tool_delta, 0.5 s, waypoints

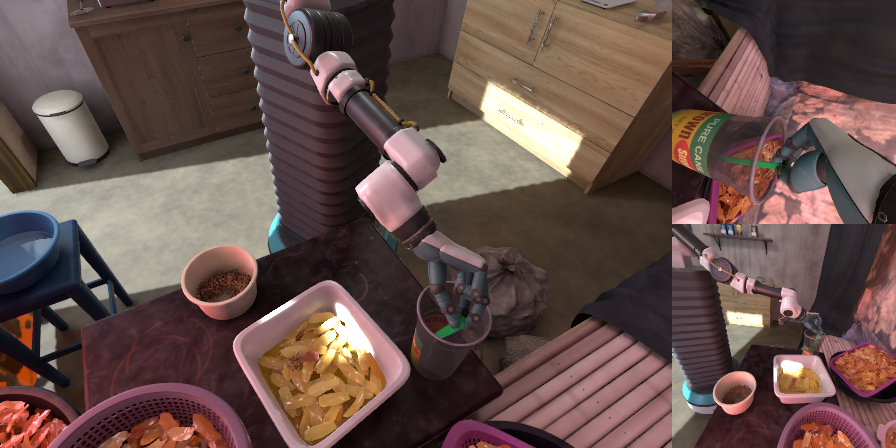R 185 513 278, 5 63 -77, 100 0 6, 0, tips 12 39 124, 24 49 125, 5 51 126, -10 43 56, -22 42 51. Camera 701, 0 73 68, 100 1 0

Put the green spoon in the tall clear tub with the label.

R512500510500500500501t504524490i497490495m500485491r500500500l500500500
